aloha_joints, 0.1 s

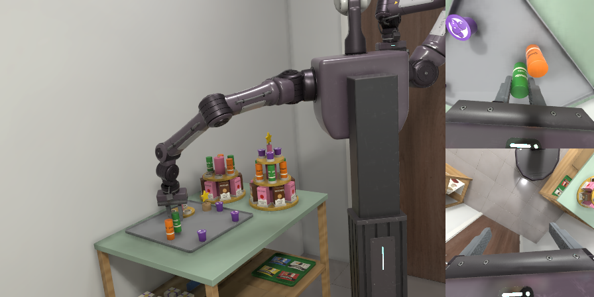R joints -5 144 36 116 -78 58 144, 375 -236 522, 0 0 -100, 0 100 0, 110. L joints 99 120 -131 73 -48 14 45, 133 695 72, 21 -1 -98, 4 100 0, 29. Torso joints 838. Base. Camera -1534 467 730, 97 1 -23, -1 -99 -10
[1.723, 2.097, -2.281, 1.275, -0.842, 0.238, 0.785, 0.26, -0.092, 2.514, 0.634, 2.027, -1.363, 1.004, 2.514, 1.00, 0.838, 0.000, 0.000, 0.000]

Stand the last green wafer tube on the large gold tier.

[1.668, 2.121, -2.192, 1.317, -0.887, 0.232, 0.786, 0.22, -0.092, 2.513, 0.633, 2.027, -1.363, 1.004, 2.513, 1.00, 0.838, 0.000, 0.000, 0.001]
